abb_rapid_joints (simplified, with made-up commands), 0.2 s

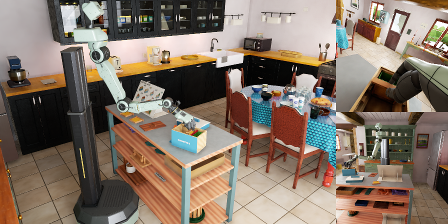R joints 14 18 86 -8 -57 32, 735 -155 150, 28 12 -95, 76 -64 15, 3, tips 20 41 148, 22 73 150, 8 54 76, -13 51 68. Torso joints 822. Base. Camera 554 -1878 1007, 1 92 -39, 100 -1 -1
MoveAbsJ [13.7,17.6,86.1,-8.3,-56.6,32.2], v10, fine, tool0;
g_MoveTo 2.8;
Set_thumb [19.8,41.4,148.4];
Set_index [21.5,72.8,149.9];
Set_middle [8.4,53.8,76.3];
Set_ring [-13.4,51.3,67.8];
Set_torso [822.2];
Set_base [0.0,0.0,0.0];

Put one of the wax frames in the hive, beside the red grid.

MoveAbsJ [13.4,17.5,86.1,-9.0,-56.2,32.8], v20, fine, tool0;
g_MoveTo 0.0;
Set_thumb [21.0,53.6,145.1];
Set_index [23.2,61.1,146.7];
Set_middle [8.4,53.3,77.0];
Set_ring [-13.4,50.5,68.3];
Set_base [-0.1,0.0,0.0];
